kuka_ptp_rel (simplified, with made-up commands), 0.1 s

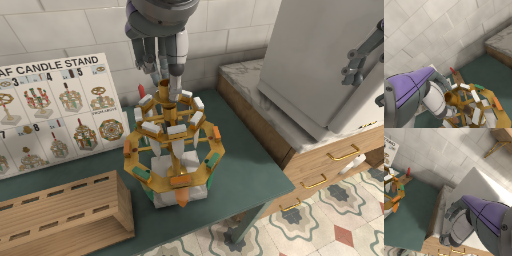R joints 101 52 -23 124 76 -112 38, 459 -221 1074, 0 0 -100, 97 25 0, 41, tips 15 19 124, 23 75 125, 7 75 126, -10 40 66. L joints 155 30 -91 122 90 -111 120, 437 90 1061, 0 3 -100, -82 -57 -1, 40, tips 15 -19 124, 24 -74 125, 7 -74 125, -10 -40 66. Torso joints 334. Base. Camera 192 12 1217, 70 10 -71, 14 -99 0

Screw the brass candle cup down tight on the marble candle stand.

R: PTP_REL {A1 -0.16, A2 0.06, A3 0.02, A4 0.07, A5 -0.03, A6 0.08, A7 0.00}
L: PTP_REL {A1 0.54, A2 0.74, A3 -0.45, A4 0.64, A5 0.32, A6 1.21, A7 0.37}
L: GRIP(32.1)
L: SET_thumb({thumb_x 0.0, thumb_y -2.0, thumb_z 0.0})
L: SET_index({index_x 0.0, index_y 2.0, index_z 0.0})
L: SET_middle({middle_x 0.0, middle_y 2.0, middle_z 0.0})
